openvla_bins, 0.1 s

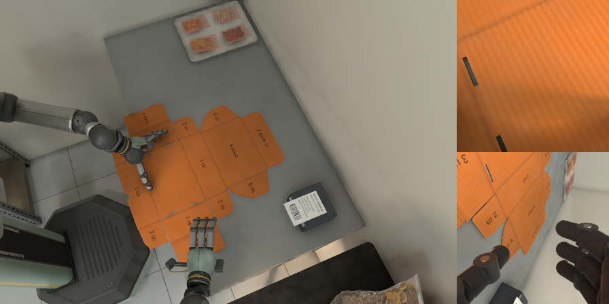R -59 221 1009, 9 -67 74, -13 -74 -66, 46, tips 0 -33 145, 23 31 146, 0 31 146, -23 31 146. L -247 29 1243, 56 32 76, -11 94 -31, 126, tips 0 102 125, 23 -102 129, 0 -102 129, -23 -103 128. Base. Camera 1929, 0 -37 -93

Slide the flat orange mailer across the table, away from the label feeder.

128 128 128 128 128 128 94 128 128 128 128 128 128 128 128 128 128 128 128 128 128 128 128 129 130 255 128 127 129 128 128 128 128 128 128 128 128 128 128 128 128
